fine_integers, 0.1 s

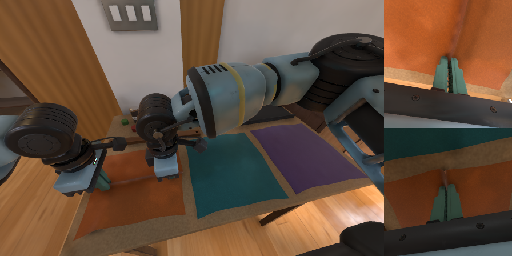R 445 9 13, 0 0 -100, -100 -1 0, 2. L 449 189 13, 0 1 -100, -100 0 0, 4. Base. Head -11 43. Camera 250 -17 368, 72 -15 -68, -20 -98 0
44467,867,1316,-22329,22088,2,185,44930,18893,1316,-22128,22196,45,386,0,0,0,-2001,7470

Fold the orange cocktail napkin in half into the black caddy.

44578,830,1016,-22319,22101,11,0,44947,18977,1014,-22141,22182,94,698,-14,-11,0,-2001,7470
